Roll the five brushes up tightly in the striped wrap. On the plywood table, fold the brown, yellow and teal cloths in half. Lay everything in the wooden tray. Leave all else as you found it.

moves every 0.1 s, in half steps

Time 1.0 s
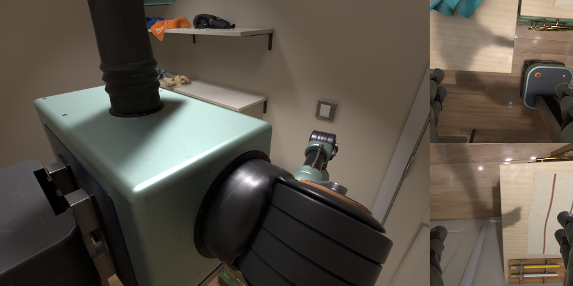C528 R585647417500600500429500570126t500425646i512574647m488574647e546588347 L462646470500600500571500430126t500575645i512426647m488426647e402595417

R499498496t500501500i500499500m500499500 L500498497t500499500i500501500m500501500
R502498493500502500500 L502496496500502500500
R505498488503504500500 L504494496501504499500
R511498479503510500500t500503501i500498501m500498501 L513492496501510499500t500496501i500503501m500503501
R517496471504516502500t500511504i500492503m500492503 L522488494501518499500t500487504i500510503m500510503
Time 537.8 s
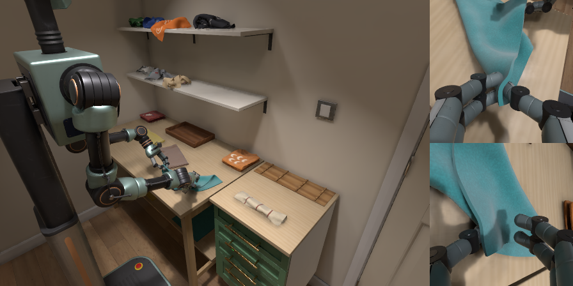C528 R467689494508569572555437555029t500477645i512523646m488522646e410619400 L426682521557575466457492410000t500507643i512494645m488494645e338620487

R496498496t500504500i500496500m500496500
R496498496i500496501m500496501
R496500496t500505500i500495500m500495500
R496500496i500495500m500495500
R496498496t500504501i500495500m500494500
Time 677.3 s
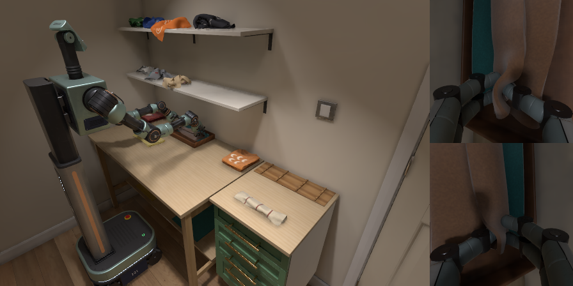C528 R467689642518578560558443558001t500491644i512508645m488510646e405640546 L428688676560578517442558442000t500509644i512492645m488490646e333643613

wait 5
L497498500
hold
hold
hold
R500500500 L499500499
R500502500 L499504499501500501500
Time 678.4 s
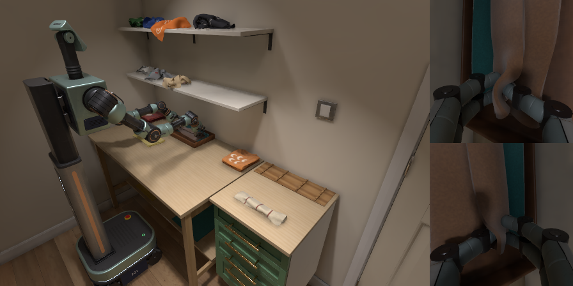C528 R467689642518578560558443558001t500491644i512508645m488510646e405640547 L428689676560578518442558442000t500509644i512492645m488490646e333643613

R501506501499500499500 L500508503
R501510501 L501510504501498501500
R501508501499502499500 L500510503t500493497i500505498m500508497
R501506501 L500508500t500491496i500507497m500509496
R500504500 Lt500489495i500509497m500511496
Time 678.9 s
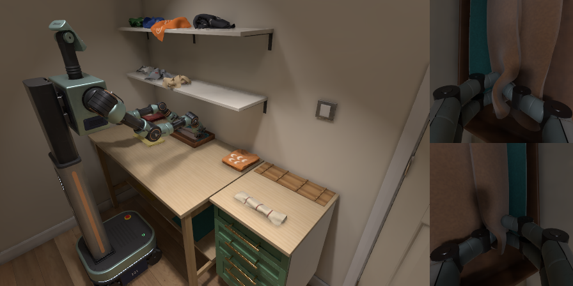C528 R468691643519578559558443558001t500491644i512508645m488510646e406639548 L429690677560578519442558442000t500508644i512492645m488490646e333642614

Rt500508497i500495498m500492497 Lt500487494i500510496m500512495
Rt500510495i500493497m500491496 Lt500486493i500512495m500514494
Rt500512494i500491496m500489495 Lt500484491i500514494m500515493
Rt500515492i500489495m500487494
R500500500t500517491i500488494m500485493 L499504501
R501500501i500487494 Lt500484492i500513494
R503498503t500512494i500491496m500489495 L500502503t500489494i500509496m500511495
R503496503t500501499i500501500m500498499 L501502504t500499500i500500499m500502499
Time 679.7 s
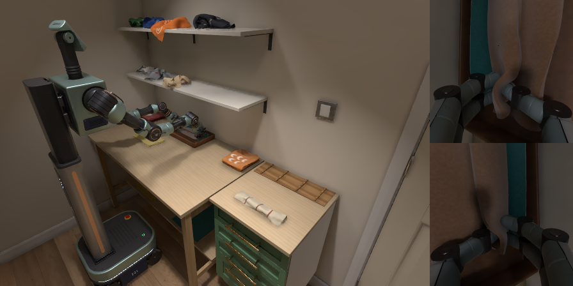C528 R468691643519579559558443558000t500492644i512507645m488510646e406638548 L429690677560578519442558442000t500508643i512492645m488491646e334642614

R503496503t500494501i500506501m500504500 L501500504t500506502i500494501m500496501
R503496503t500492502i500508502m500506501 L503498503t500509502i500492501m500494500
R503496503t500490502i500510502m500507501 L503498503t500512502i500491501m500492500
R503496503t500490502i500507501 L501498501t500511502i500495501m500494500
R501496501t500490501i500505500m500505500 L501498501t500512501i500496500m500494500
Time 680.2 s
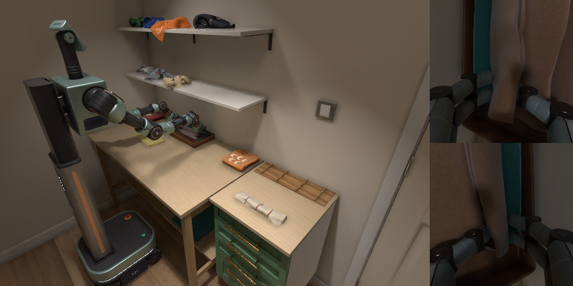C528 R470690644519578559558442558018t500482645i512517647m488517647e407637549 L430690679559578519442558442018t500517645i512483647m488482646e334641615

R501496501t500491501i500503500 L501496501t500512501i500496500
R501496501t500490501i500504500m500504500 L501496501t500512501i500496500m500497500
R501496501t500490501i500504500m500504500 L503496500t500512501i500495500m500496500
R501496501t500489500i500505500m500505500 L503496500t500510501i500496500
R500496500t500490500i500504500 L503496500t500510501i500496500m500496500
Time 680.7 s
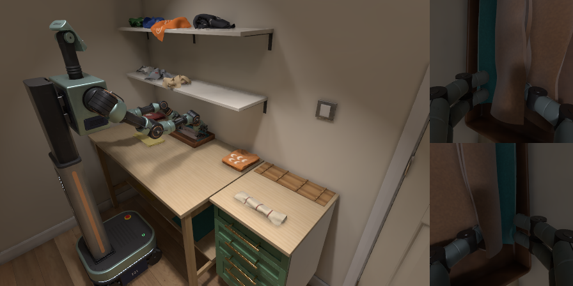C528 R471689646519578559558442558033t500473645i512523647m488523647e408635550 L431689680559578519442558442034t500528645i512477647m488477646e335640616

R499498499 Lt500508501
R499498499 L499498499t500506501
hold
Rt500497501 Lt500504501
Lt500503501
Rt500498502 Lt500502501
Rt500498502
R499498499t500499501 L500498497t500501501
R499496499501500499500t500501500i500499500 L501496499501500499500t500499501i500501500m500501500
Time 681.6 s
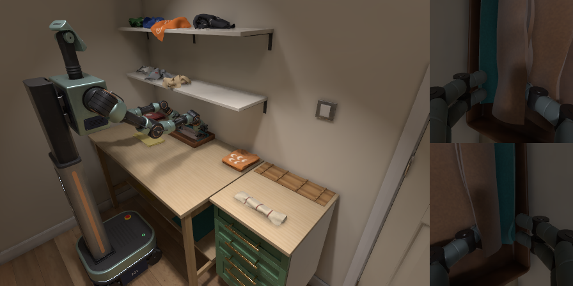C528 R471689645519579559558443558036t500472646i512525647m488524647e409635550 L431689680559578519442558442037t500529645i512475647m488475647e336639617

R500492503504498496500t500502500 L507490502504500496500t500496499i500504499m500504499
R500490506507498493500t500501500m500499500 L510486502506500492500t500496500i500501500m500502500
R500488508510500494500t500504499i500497499m500496499 L514486504506502492500t500494498i500504499m500504499
R498488510509500495500t500503500i500499500m500499500 L514488504506502492500t500498500i500500501m500500501
R499488511509498495500t500504499i500497499m500497499 L515488505506502492500
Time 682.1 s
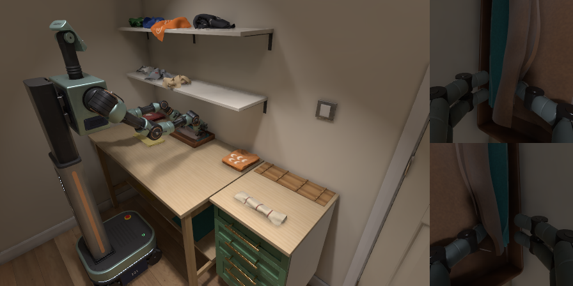C528 R471687647522575563555438555031t500474645i512523647m488523647e407637549 L434686681563575521445563445029t500524645i512478646m488478646e336639616

R501488513509498495500t500500501i500500501m500500501 L514492504506500492500i500499500m500499500
R501492510507498493500t500501500i500500501m500500501 L515490505506500492500
R502492511509498492500i500500501m500499500 L517494504505502490500i500501499m500501499
R502496511510498494500i500499500m500500499 L515494505506502489500t500499500i500501500m500501500
R502496511510498494500 L514494506508502491500
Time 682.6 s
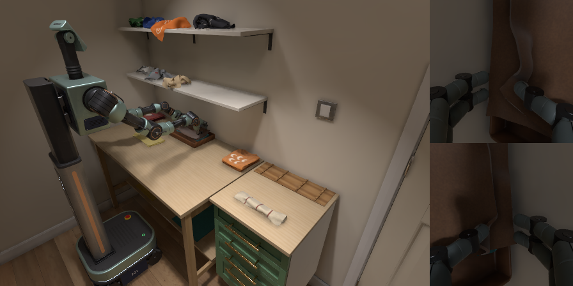C528 R472685651524567570550430550028t500477645i512522647m488522647e407637549 L439685682570567524450570450029t500524645i512478646m488478646e337638617

R505490509507500493500 L511490506507502493500
R504486504504500496500 L508486506506500495500
R503486503503500497500 L504488504
R500490500 L501490501
L499492499
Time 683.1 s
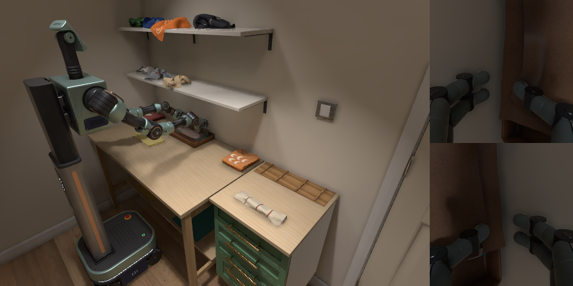C528 R473683653527564573547426547028t500477645i512522647m488522646e407637549 L442682684572564527452574453028t500523645i512478646m488478646e338637618

hold
hold
R499496499
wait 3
R497496497
hold
hold
R497496500
hold
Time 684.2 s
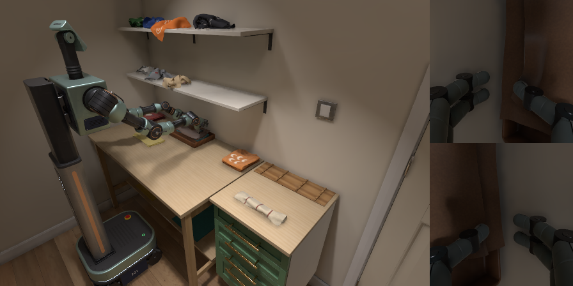C528 R473683653527564572547426548028t500477645i512522647m488522646e407637549 L442682684572564527452574453028t500523645i512478646m488478646e338637618

R499496496i500501499 L496496498499500501500t500501500i500499500m500499500
R496494490497500503500 L493496495497500503500
R493492483491502508500t500498500i500502500m500502501 L488492489494500508500t500502500i500498500m500498500
R490490474485502513500 L481490482486498515500
R488486468481502514500t500497500i500503500m500503500 L477486480485498519500t500503500i500497500m500497500
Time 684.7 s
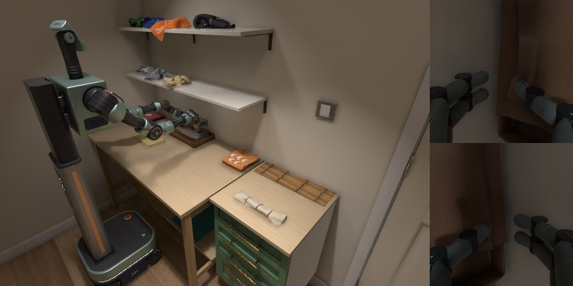C528 R472682650524569568552432552031t500475645i512523647m488523647e407637549 L439681682568569523448568448031t500525645i512477646m488477646e338637617

R491484465479502516500 L477486480483498520500
R490488471484502515500t500498500m500502500 L481490482486498518500
R494490481488502511500 L487492488491498514500
R496494490491500505500 L492494494
R498496494 L496496496499500501500
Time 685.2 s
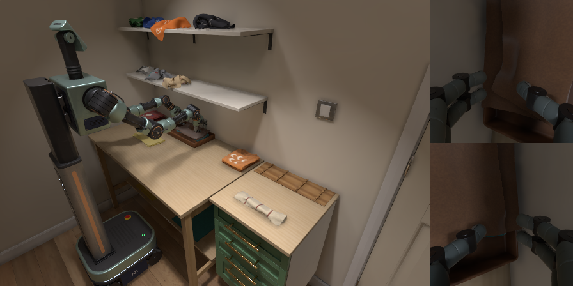C528 R470679644517580558559445559035t500473646i512526646m488526647e408636549 L435680679558580517441555441035t500527645i512474647m488475646e340635618

hold
hold
L499496499
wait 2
R497498500
L499496499
hold
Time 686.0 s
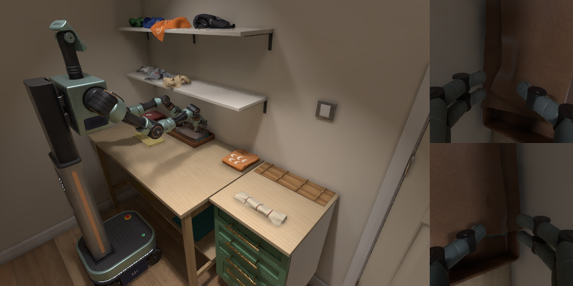C528 R470680644516581557559446560036t500473646i512526646m488526647e408636549 L435679679558580516441555441035t500527645i512474647m488474646e340635618

R499498499
hold
L497498497
R496498496 L496498496 B501500500
R492498491 L493498493 B504500500
R488498489 L489498491 B506500500
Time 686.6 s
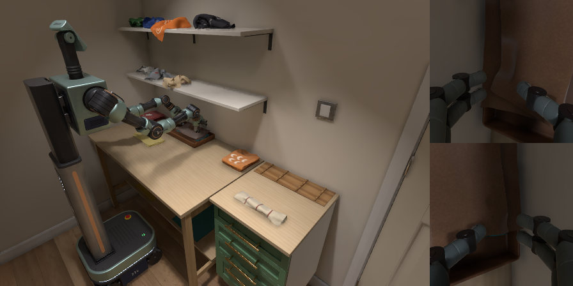C528 R470680643516580557559446560036t500473646i512526646m488526647e408637549 L435679678558580516441555441035t500527645i512474647m488474646e340636618

R488498489 L487498488 B509500500
R484500485 L484498485 B511500500
R481498482 L483498481 B512500500
R480498480 L481498479 B513500500
R479496479 L477496477 B515500500
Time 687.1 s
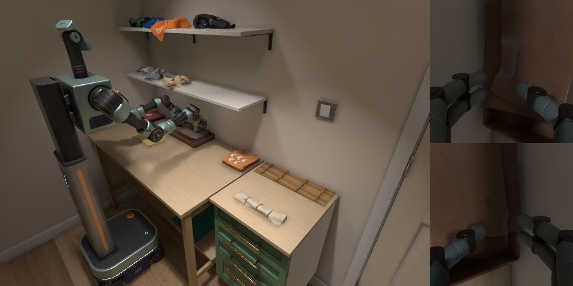C528 R470680644516580557559446560036t500473646i512526646m488526647e408641550 L435679678558580516441555441035t500527645i512474647m488474646e341641617

R477498477 L476498479 B515500500
R477500477 L479500479 B515500500
R479498479 L479498479 B515500500
R479496479 L479498479 B514500500
R483498481 L483500481 B512500500
